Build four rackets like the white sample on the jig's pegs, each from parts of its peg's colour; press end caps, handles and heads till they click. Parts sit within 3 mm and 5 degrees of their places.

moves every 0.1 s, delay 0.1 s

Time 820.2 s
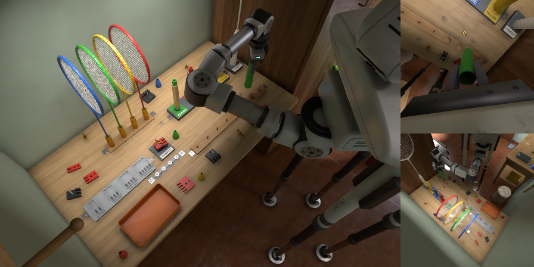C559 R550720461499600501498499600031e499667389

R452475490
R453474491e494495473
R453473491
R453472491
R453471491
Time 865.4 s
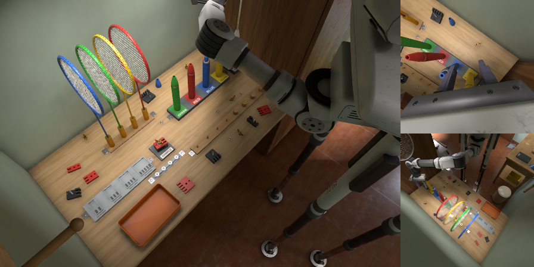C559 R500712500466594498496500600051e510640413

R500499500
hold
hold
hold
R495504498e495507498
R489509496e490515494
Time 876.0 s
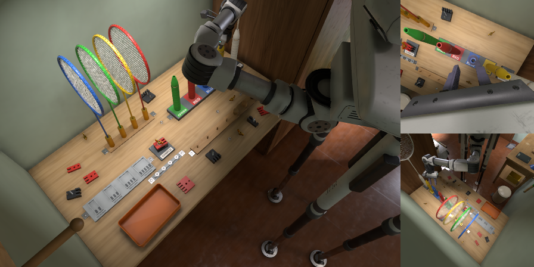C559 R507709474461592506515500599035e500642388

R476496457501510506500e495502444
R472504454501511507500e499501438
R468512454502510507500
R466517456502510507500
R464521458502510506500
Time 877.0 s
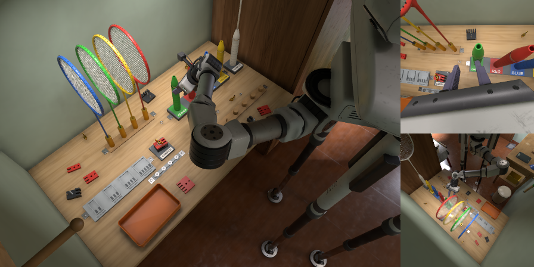C559 R474722433446579529548501588035e505651331

R456529474504508506500
R455529477504508505500e512526477
R453530479504507505500
R452529482504507505500
R452529487504507506500
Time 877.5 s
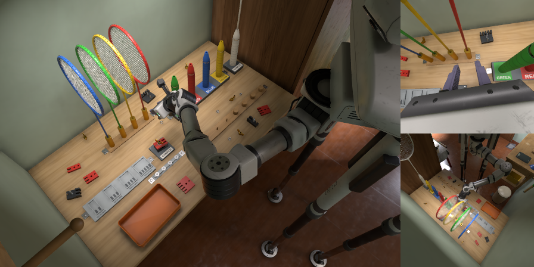C559 R451737420444572541560501580035e512663317

R453527493504507506500
R457523502504506505500
R462517509503505503500
R471511514502503502500
R478507516501502501500
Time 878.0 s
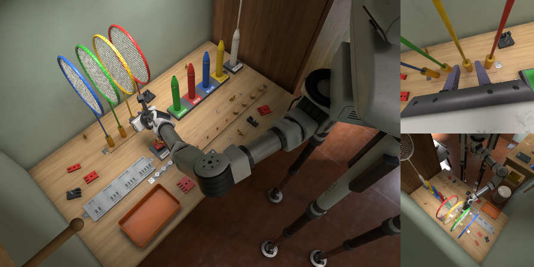C559 R429749419444565551568501573035e508671321

R486504513
R491502509
R496501505
hold
hold
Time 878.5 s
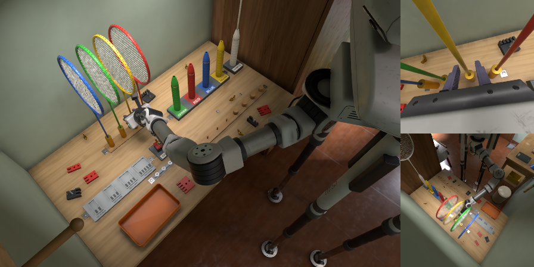C559 R423750424444564553569501572035e504672329

hold
R500500500500500500464
hold
hold
hold
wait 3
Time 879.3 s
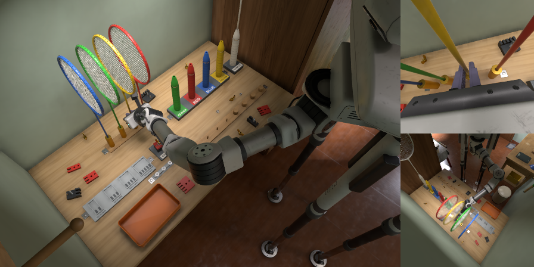C559 R423750424444564552569501572006e504672329

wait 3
R500497500
R500493500
R500486500
R500478500
R500472500
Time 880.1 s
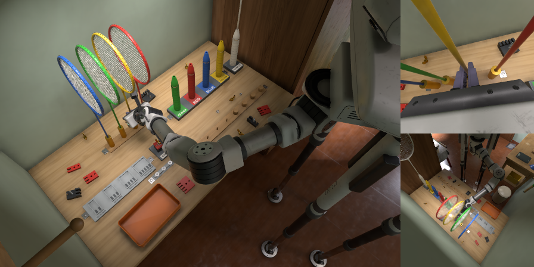C559 R423748424444564552569501572005e504669329

R500469500
R500468500
R500469500
R500474500
R500482500
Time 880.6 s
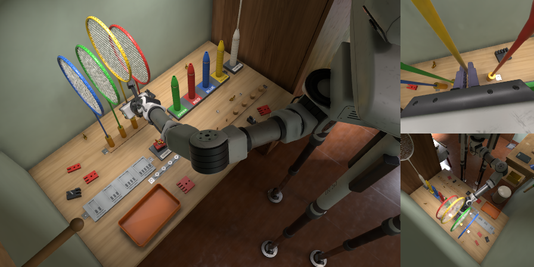C559 R423733424444564552569501572005e505654330

R500490500
R500496500
hold
hold
hold
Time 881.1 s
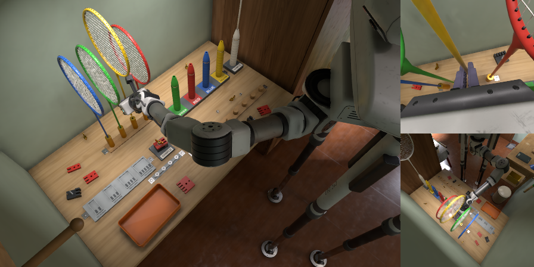C559 R423728424444564553569501572005e506648331

hold
hold
R499500499
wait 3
R505498495500499501500
R512497489500497501500
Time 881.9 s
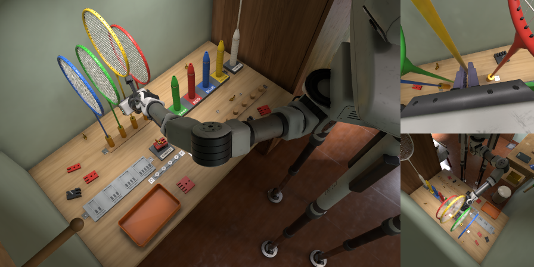C559 R423728424444564553569501572005e506648331

R522492479500494500500
R531486473501493499500
R538478470500492500500
R541472473500492500500
R542466481500493500500
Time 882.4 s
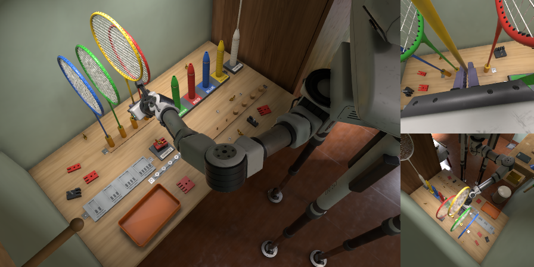C559 R435722413439564547562501579005e515651315

R542463490500494499500
R543463502500496499500e520487486
R543464512500497500500e511493494
R541468523e500499500
R540472532e489500510
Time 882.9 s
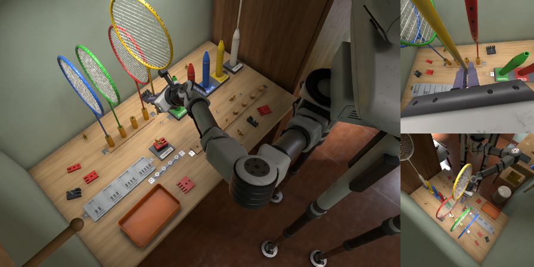C559 R457704410434564541554501584005e527643305

R538476539500502499500e481498521
R536480544e476491527
R534483547500503500500e468503536
R533485549500504500500e467504540
R532487550500504500500e470496546
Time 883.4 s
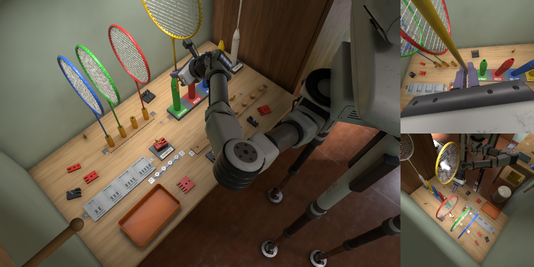C559 R476692430435564542555501584005e518642316

R531487550500504500500e474489552
R532488551500504500500e472502556
R531489551500504500500e474506558
R530490552500504500500e480500560
R530490552500504500500
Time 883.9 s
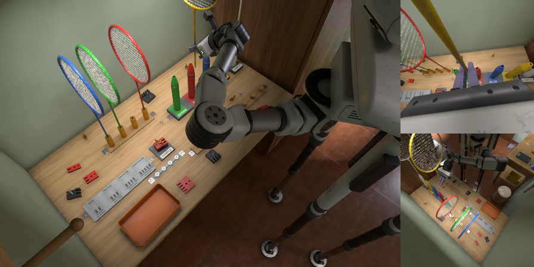C559 R492685456439564546561501580005e503642342

R531490551500504500500e490499561
R531492551501504500500e492509562
R531495551501504500500e497508562
R531499549500504500500e503501558
R529504543500504501500e506500551
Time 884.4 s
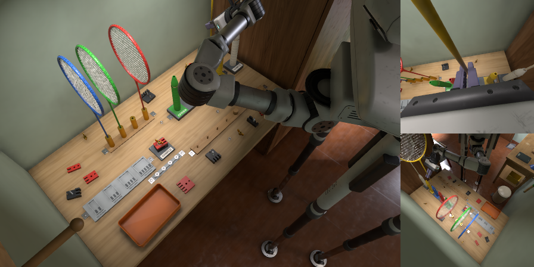C559 R508681482442564550566500575005e498642374

R524510536
R516516525501502500500
R510519515
R504517506
R502511502
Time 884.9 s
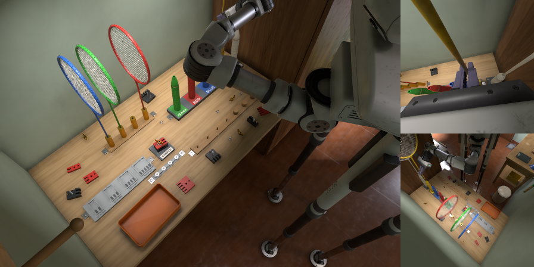C559 R518687499444564553569501573005e501644393

R500506499
hold
hold
R500500500
R500501500
R501505500
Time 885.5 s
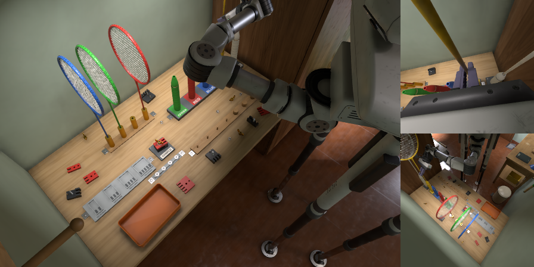C559 R519690499444564553569500572005e500645394

R502510500
R501513500
R500514500
R500519500
R500525500
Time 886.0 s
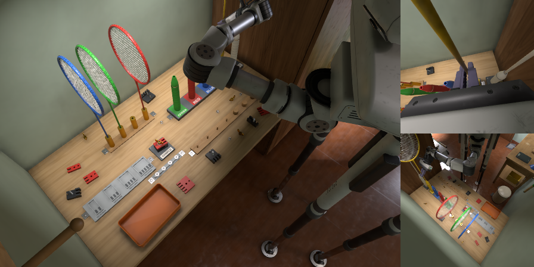C559 R519695499444564553569500573005e500647395

R500529500
R500528500e497517503
R500523500499500499500
R500518500
R499515501
